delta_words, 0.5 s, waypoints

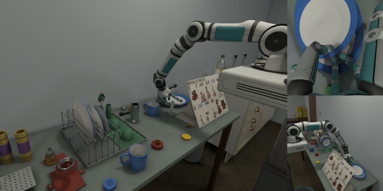R 220 517 1231, 40 82 42, -56 58 -59, 23, tips 0 -20 146, 110 -36 132, 11 15 146, -11 16 146, -108 -35 133. Base. Camera 552, 2 37 93, 100 -6 0

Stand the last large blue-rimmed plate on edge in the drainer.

R right 13 down 7 away 13 tipaway 0 open 1t500500500i503499497m501501500r500500500l495499495 B500500500
